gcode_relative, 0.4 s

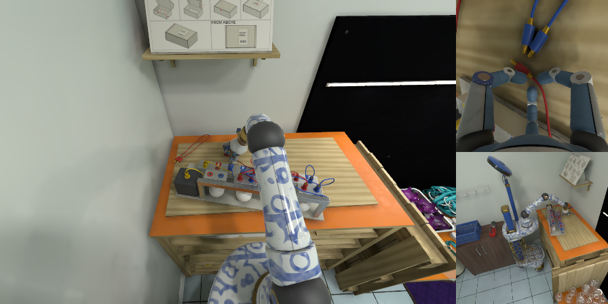R 681 99 883, 21 37 -91, -43 -79 -42, 20, tips 0 -18 132, 15 9 132, -15 9 132. Base. Head -3 46. Camera 21 147 1597, 70 -4 -72, -5 -100 0

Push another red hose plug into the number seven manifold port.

G91 G1 X-0.6 Y0.4 Z-7.4 A0.0 B0.0 C0.0 S20.0
